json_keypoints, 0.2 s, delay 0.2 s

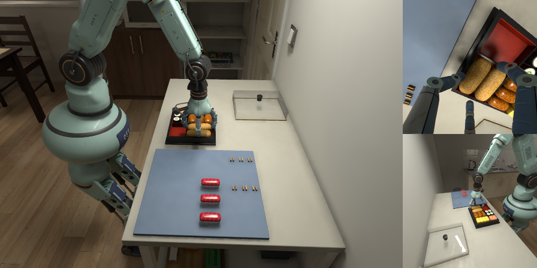R 391 -68 58, 0 0 -100, 0 100 0, 81, tips 0 -19 147, 55 32 147, -55 32 147. Base. Camera 424 -834 641, -2 79 -62, 100 3 0
{"arm": {"points": [391.5, -67.8, 177.9, 391.1, -118.0, 57.9, 391.3, -17.2, 58.0], "thumb": [0.0, -18.6, 147.1], "index": [54.6, 32.3, 147.0], "middle": [-54.8, 31.7, 146.9]}, "base": [0.0, 0.0, 0.000]}

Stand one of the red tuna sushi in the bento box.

{"arm": {"points": [391.5, -67.8, 184.9, 391.1, -116.4, 64.8, 391.3, -18.8, 65.0], "thumb": [0.0, -17.2, 147.1], "index": [49.5, 28.7, 147.5], "middle": [-49.9, 28.7, 147.4]}, "base": [-0.2, 0.1, 0.000]}
